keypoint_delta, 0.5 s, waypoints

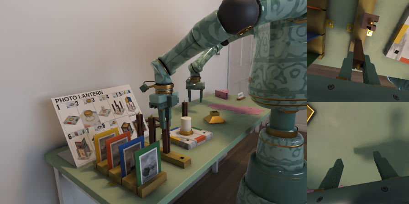R 256 308 1309, -1 100 -1, -89 0 45, 62. L 32 257 724, 0 100 1, 68 -1 73, 19. Base. Camera 394, -1 23 97, 100 5 0

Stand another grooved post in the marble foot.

R500500500501500499501501499 L500475510487500486513500514 B500500500
